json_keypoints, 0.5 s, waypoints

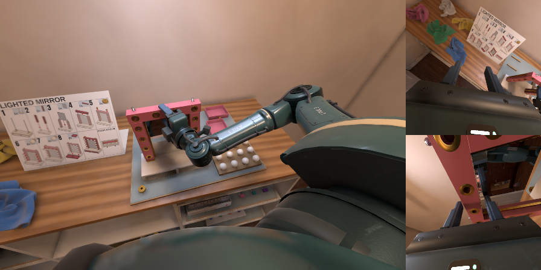R 530 -190 283, 100 2 0, 0 -1 -100, 50. L 460 271 491, 70 6 -71, 9 -100 0, 54. Base. Head -35 44. Camera 97 -47 609, 59 -41 -70, -57 -82 0
{"right": {"points": [410.4, -192.5, 283.0, 530.5, -190.0, 317.7, 530.3, -190.5, 247.4]}, "left": {"points": [376.3, 264.3, 576.5, 463.7, 234.6, 491.3, 457.2, 308.4, 491.2]}, "base": [0.0, 0.0, 0.000], "head": [-0.611, 0.769]}

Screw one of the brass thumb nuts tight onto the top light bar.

{"right": {"points": [362.8, -212.8, 281.7, 482.9, -210.3, 312.4, 482.7, -210.8, 250.2]}, "left": {"points": [376.3, 264.7, 576.0, 463.5, 234.4, 490.9, 457.1, 308.3, 490.4]}, "base": [-0.1, 0.1, 0.000]}
